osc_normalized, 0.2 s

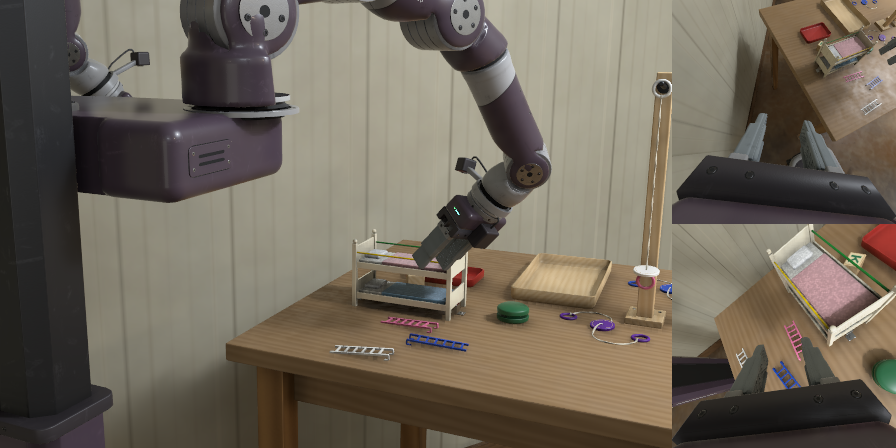R 494 -269 125, 7 65 -76, 90 -36 -23, 48. L 400 201 281, 55 -33 -77, -56 -83 -5, 48. Base. Camera -737 -705 480, 87 43 -22, 44 -90 0

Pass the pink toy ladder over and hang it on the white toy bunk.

[0.019, -0.041, -0.154, -0.041, -0.142, 0.181, -0.02, 0.000, 0.000, 0.000, 0.000, 0.000, 0.000, -0.02, 0.000, 0.000, 0.000]
